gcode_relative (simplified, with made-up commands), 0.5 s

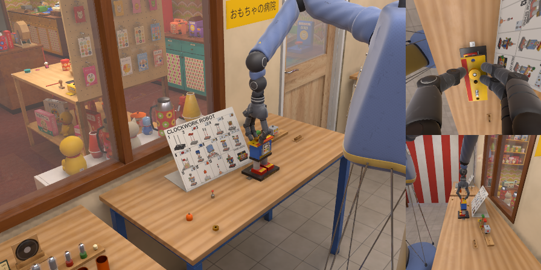R 589 -206 198, 0 0 -100, 88 -47 0, 30, tips 0 -27 177, 15 26 178, -15 26 178. Base. Camera 20 1373 1000, 43 -80 -42, -89 -46 -5

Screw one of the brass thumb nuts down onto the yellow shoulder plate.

G91 G1 X-0.6 Y0.2 Z-0.1 A0.0 B0.0 C0.0 S19.2
M100 (thumb) 0.0 5.9 0.7
M100 (index) 0.0 -6.0 -0.1
M100 (middle) 0.0 -5.2 -0.1
